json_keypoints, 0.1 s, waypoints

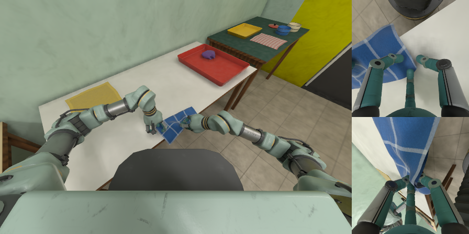R 443 -42 37, 40 61 -68, -91 19 -37, 0, tips 0 -4 149, 11 7 148, -6 5 148. L 420 98 18, -5 -12 -99, -65 76 -6, 33, tips 0 23 147, 22 -13 147, -21 -13 146. Base. Head 0 54. Camera 98 0 588, 58 0 -82, 0 -100 0
{"right": {"points": [394.7, -114.9, 118.6, 452.2, -43.7, 40.3, 433.8, -39.9, 32.9], "thumb": [0.0, -3.9, 148.5], "index": [10.5, 7.3, 148.3], "middle": [-6.0, 4.8, 148.4]}, "left": {"points": [425.7, 112.3, 136.6, 403.3, 117.7, 15.9, 437.4, 77.5, 19.4], "thumb": [0.0, 23.1, 146.7], "index": [21.8, -12.7, 146.6], "middle": [-21.4, -12.8, 146.3]}, "base": [0.0, 0.0, 0.000], "head": [0.001, 0.950]}

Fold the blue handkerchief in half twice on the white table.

{"right": {"points": [398.6, -106.2, 117.7, 455.1, -34.4, 39.4, 436.9, -30.8, 32.1], "thumb": [0.0, 9.3, 141.7], "index": [-5.2, -3.2, 139.2], "middle": [7.8, -4.6, 139.3]}, "left": {"points": [434.0, 120.4, 136.2, 418.7, 119.0, 16.1, 439.9, 93.9, 18.2], "thumb": [0.0, 11.9, 146.8], "index": [13.5, -8.3, 146.6], "middle": [-12.7, -7.6, 146.3]}, "head": [0.010, 0.935]}
